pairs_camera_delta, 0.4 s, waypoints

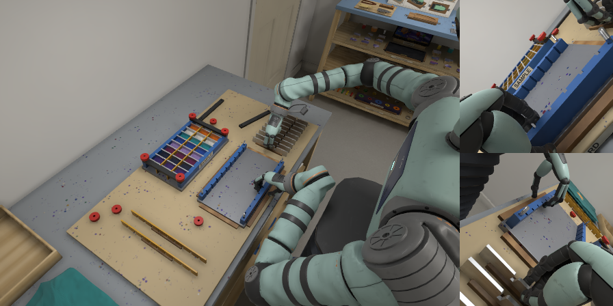R 149 -32 1057, -5 68 73, -53 60 -59, 0, tips 13 33 104, 20 45 105, 5 45 106. L 114 119 909, -24 60 76, 80 57 -19, 22, tips 14 -23 103, 16 -58 105, 1 -58 105. Base. Camera 784, 5 -68 -73

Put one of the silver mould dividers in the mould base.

R: position x=+0 y=+0 z=+0 grip=+1 thumb thumb_x=+1 thumb_y=+9 thumb_z=-3 index index_x=-1 index_y=-5 index_z=-2 middle middle_x=+0 middle_y=-6 middle_z=-3 | L: position x=+1 y=+1 z=+0 grip=-21 thumb thumb_x=+0 thumb_y=-5 thumb_z=+0 index index_x=+1 index_y=+6 index_z=+0 middle middle_x=+4 middle_y=+5 middle_z=-1 | base forward=+0 left=+0 turn_left=+0.0
